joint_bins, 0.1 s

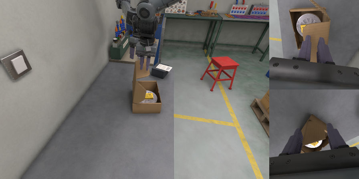R joints -7 27 -55 112 -17 -82 -11, 225 -72 249, 14 -1 -99, -99 5 -14, 60. L joints 70 29 -111 101 -61 -23 10, 368 120 298, 1 -3 -100, 51 -86 4, 19. Torso joints 765. Base. Camera 892 526 671, -58 -53 -62, -67 74 0

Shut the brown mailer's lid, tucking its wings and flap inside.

129 127 127 126 128 129 128 162 131 131 126 119 135 137 100 141 128 128 128 128
